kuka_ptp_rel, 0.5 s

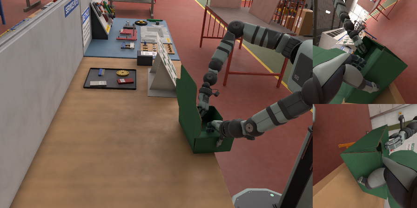R joints 104 34 35 100 0 -3 -127, 521 -117 26, 45 -1 -89, -4 100 -4, 3, tips 12 28 104, 18 43 105, 6 45 104, -10 46 102. L joints 110 35 25 100 -19 -17 -102, 488 102 65, 16 -26 -95, -12 95 -28, 63, tips 12 2 105, 17 -74 105, 3 -74 105, -10 -72 102. Torso joints 785. Base. Camera 829 1033 747, -8 -87 -49, -100 5 7

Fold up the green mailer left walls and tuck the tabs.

R: GRIP(0.0)
L: PTP_REL {A1 1.37, A2 -2.58, A3 -1.27, A4 1.14, A5 3.24, A6 3.68, A7 0.06}
L: GRIP(48.4)
L: SET_thumb({thumb_x 0.0, thumb_y -3.7, thumb_z 0.1})
L: SET_index({index_x -0.1, index_y 2.9, index_z 0.4})
L: SET_middle({middle_x 0.0, middle_y 1.8, middle_z 0.0})
L: SET_ring({ring_x 0.0, ring_y 2.7, ring_z 0.0})
